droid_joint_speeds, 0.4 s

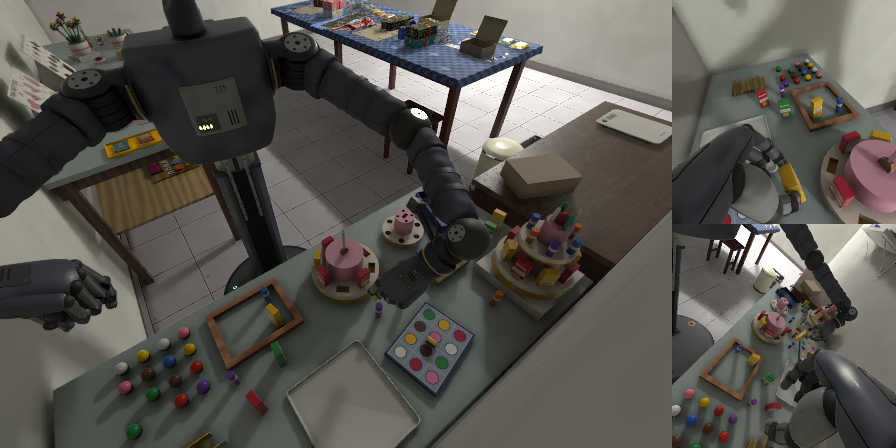R joints 76 44 -49 76 108 -105 -64, 541 -249 353, 0 0 -100, -21 98 0, 25, tips 15 19 125, 15 74 125, 6 43 74, -10 40 66, -21 39 59. L joints 67 36 -69 54 113 -87 -52, 561 218 150, -45 -8 -89, -28 96 6, 16, tips 15 -25 124, 15 -67 125, 7 -45 63, -10 -43 56, -22 -42 51. Torso joints 760. Base. Camera 876 16 740, -65 22 -73, 38 93 -5

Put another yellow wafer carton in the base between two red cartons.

[0.00, 0.00, 0.00, 0.00, 0.00, 0.00, 0.00, 0.74, 0.000, 0.000, 0.000, 0.000, 0.000, 0.000, 0.000, 0.000, 0.000, 0.000, 0.000, 0.000, 0.000, 0.000, 0.000, 0.08, -0.21, -0.17, -0.02, 0.00, -0.31, -0.37, 0.99, 0.000, 0.000, 0.000, 0.000, 0.000, 0.000, 0.000, 0.000, 0.000, 0.000, 0.000, 0.000, 0.000, 0.000, 0.000, -0.002, 0.000, 0.000, 0.000]
